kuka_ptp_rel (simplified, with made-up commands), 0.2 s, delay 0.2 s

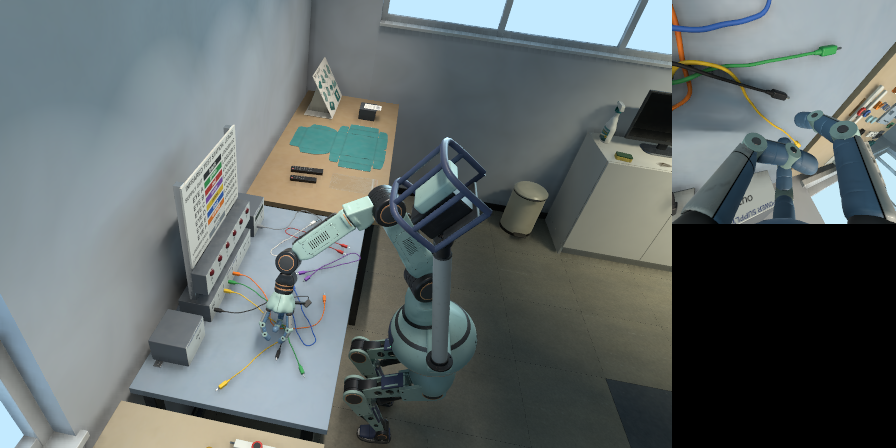R joints -23 13 103 34 44 -89, 430 301 72, 2 51 -86, 4 86 51, 32, tips 0 27 108, 19 11 147, -20 12 146. Torso joints 104. Base. Camera 212 1174 1236, 6 -79 -61, -98 -16 10

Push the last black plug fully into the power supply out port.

PTP_REL {A1 -0.05, A2 0.29, A3 -0.15, A4 -0.08, A5 0.08, A6 -0.37}
GRIP(31.7)
